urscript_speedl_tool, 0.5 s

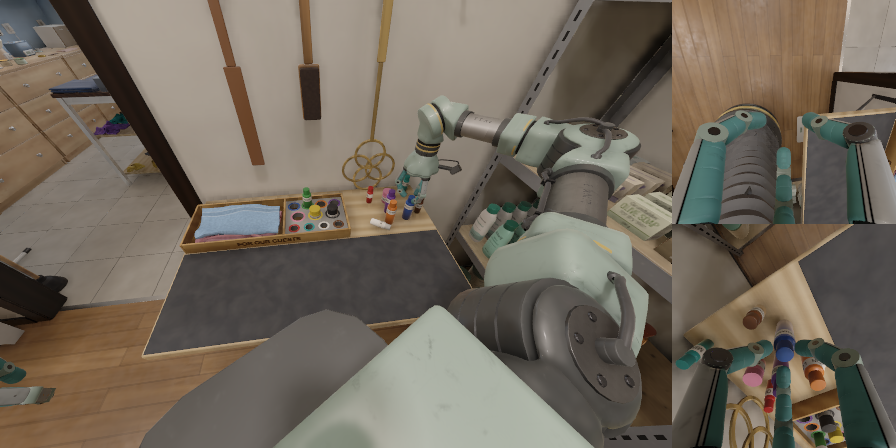R 241 447 559, 0 100 0, -79 0 -61, 30, tips 0 -23 146, 20 11 147, -20 11 146. L -458 400 41, -11 98 14, -58 -18 80, 48, tips 0 32 147, 27 -16 147, -28 -16 147. Base. Head -36 46. Camera 545, 0 72 69, 100 0 0

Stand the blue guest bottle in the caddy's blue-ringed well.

speedl(in_tool([0.000, -0.002, 0.012, 0.00, 0.00, 0.00]), a=5) # right
rq_move(203) # right
set_thumb([0.000, 0.002, -0.001]) # right
set_index([-0.003, 0.000, 0.000]) # right
set_middle([0.005, 0.000, 0.000]) # right
speedl(in_tool([0.000, 0.000, 0.000, 0.00, 0.00, 0.00]), a=5) # left
rq_move(169) # left
set_thumb([0.000, 0.000, 0.000]) # left
set_index([0.000, 0.000, 0.000]) # left
set_middle([0.000, 0.000, 0.000]) # left
set_base([0.000, 0.000, 0.000])
set_head([0.00, 0.00])
